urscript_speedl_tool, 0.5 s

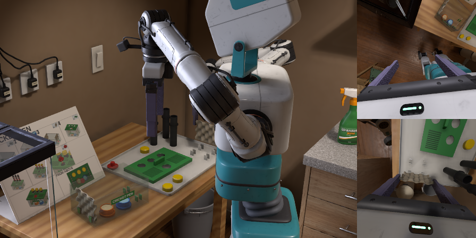R 141 930 2074, 0 100 0, -81 -1 59, 110. L -49 563 1281, 0 100 0, 9 0 100, 128. Base. Camera 1063, 1 40 92, 100 -2 0

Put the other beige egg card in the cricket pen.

speedl(in_tool([0.226, 0.008, -0.051, 0.00, -0.01, 0.10]), a=5) # right
rq_move(43) # right
speedl(in_tool([0.000, 0.000, 0.000, 0.00, 0.00, 0.00]), a=5) # left
rq_move(0) # left
set_base([0.000, 0.000, 0.000])
